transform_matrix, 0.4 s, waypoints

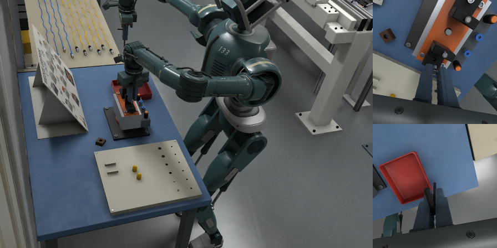R 390 -342 214, 0 0 -100, -13 -99 0, 5. L 447 13 155, -1 1 -100, -96 -27 0, 9. Base. Camera 821 1250 1155, -34 -68 -65, -93 34 13
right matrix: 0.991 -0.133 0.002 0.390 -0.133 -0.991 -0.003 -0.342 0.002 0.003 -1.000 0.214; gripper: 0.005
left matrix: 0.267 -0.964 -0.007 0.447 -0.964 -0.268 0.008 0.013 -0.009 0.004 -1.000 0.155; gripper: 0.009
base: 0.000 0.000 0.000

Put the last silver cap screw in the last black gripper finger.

right matrix: 0.991 -0.133 0.002 0.390 -0.133 -0.991 -0.003 -0.342 0.002 0.002 -1.000 0.214; gripper: 0.000
left matrix: 0.262 -0.965 -0.001 0.449 -0.965 -0.262 0.004 0.011 -0.004 0.000 -1.000 0.142; gripper: 0.000
